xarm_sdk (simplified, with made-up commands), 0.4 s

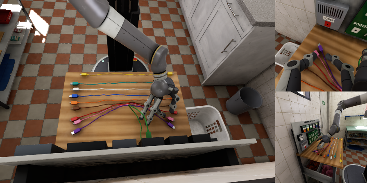R 628 142 871, 64 23 -73, 32 -95 -1, 25, tips 0 -25 176, 30 125 157, 0 23 178, -30 125 157. Camera 863 -119 1565, -45 17 -88, 16 98 11
arm.set_servo_cartesian([628.3, 141.6, 871.0, -179.1, -42.9, 18.2])
arm.set_gripper_position(137)
arm.move_thumb(0.0, -25.0, 175.9)
arm.move_index(30.3, 124.5, 157.0)
arm.move_middle(0.0, 22.9, 178.4)
arm.move_ring(-30.3, 124.9, 156.6)

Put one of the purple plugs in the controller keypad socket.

arm.set_servo_cartesian([638.8, 142.7, 864.9, -179.1, -42.9, 19.7])
arm.set_gripper_position(136)
arm.move_thumb(0.0, -25.1, 175.9)
arm.move_index(30.3, 124.9, 157.5)
arm.move_middle(0.0, 23.0, 178.4)
arm.move_ring(-30.3, 125.0, 156.5)
